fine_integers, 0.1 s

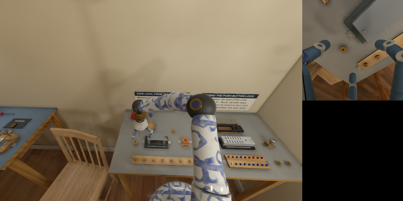R 502 236 115, 0 0 -100, -95 -31 0, 97, tips 0 -56 146, 49 28 146, -49 29 147. Base. Camera 26 154 805, 77 3 -64, 4 -100 0
50177,23577,11479,25410,-18444,0,9692,0,-5639,14627,4907,2800,14630,-4872,2859,14667,0,0,0

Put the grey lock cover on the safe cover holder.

50557,18498,11453,23484,-20758,-110,9645,0,-5639,14625,4916,2805,14640,-4921,2828,14682,4,0,-2
